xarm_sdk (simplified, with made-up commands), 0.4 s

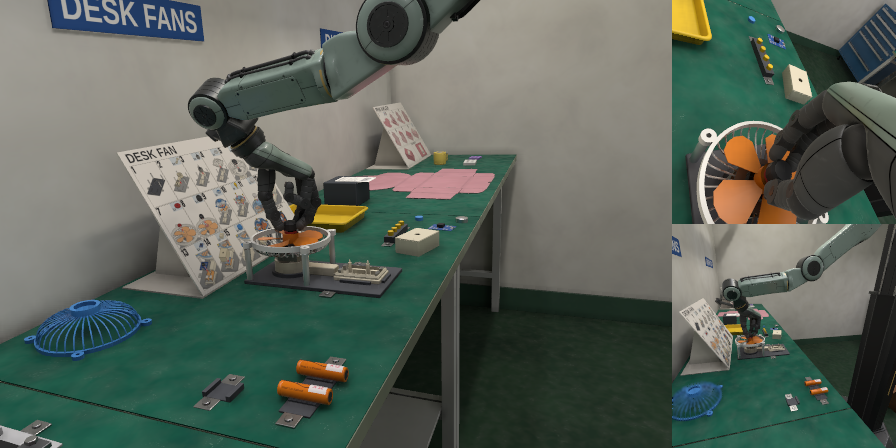R 650 -121 910, 0 0 -100, -68 -73 0, 20, tips 19 36 149, 31 74 150, 8 74 150, -13 52 67. Base. Camera 180 750 1156, 38 -89 -25, -92 -38 -6
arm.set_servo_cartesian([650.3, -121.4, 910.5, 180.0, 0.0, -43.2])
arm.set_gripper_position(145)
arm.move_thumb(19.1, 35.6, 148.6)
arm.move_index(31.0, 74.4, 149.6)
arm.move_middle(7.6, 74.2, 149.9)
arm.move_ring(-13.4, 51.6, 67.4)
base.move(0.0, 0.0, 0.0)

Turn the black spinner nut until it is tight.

arm.set_servo_cartesian([650.2, -121.4, 910.6, 180.0, -0.1, -41.2])
arm.set_gripper_position(168)
arm.move_thumb(19.1, 34.6, 148.6)
arm.move_index(30.0, 75.4, 149.6)
arm.move_middle(7.6, 76.4, 150.0)
arm.move_ring(-13.4, 50.5, 67.4)
